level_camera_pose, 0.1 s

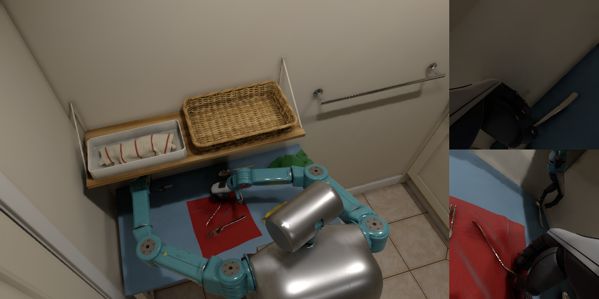R -65 1350 762, 0 100 0, -96 0 27, 20, tips 15 29 125, 21 64 126, 4 64 125. L -392 1328 823, -3 100 9, 24 9 -97, 22, tips 15 -28 124, 22 -65 125, 4 -65 125. Base. Camera 1386, -3 79 61, 100 3 0
R484838440500600500404500527020t500500500i500500500m500500500 L402832456497600509524509403022t500500500i500500500m500500500 B500500500

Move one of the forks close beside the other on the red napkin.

R484839440i500499500
